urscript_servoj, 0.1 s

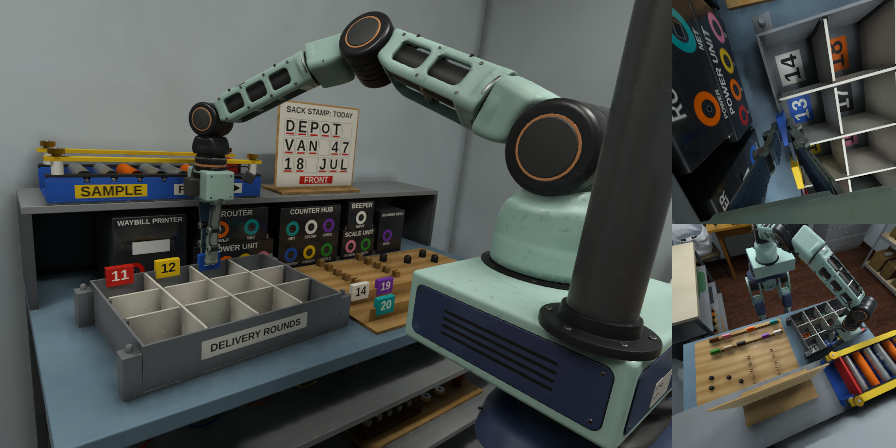R joints 1 65 34 62 -35 63 -60, 648 171 878, 0 0 -100, -100 -6 0, 11. Torso joints 391. Base. Camera -196 522 1171, 75 -62 -23, -62 -78 9
servoj([0.0213, 1.1314, 0.5993, 1.0853, -0.6131, 1.0912, -1.0540])
rq_move(235)
set_torso([0.391])
set_base([0.000, 0.000, 0.0000])

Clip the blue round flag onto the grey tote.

servoj([0.0286, 1.1263, 0.6029, 1.0944, -0.6062, 1.0914, -1.0581])
rq_move(205)
set_base([0.000, 0.000, -0.0001])
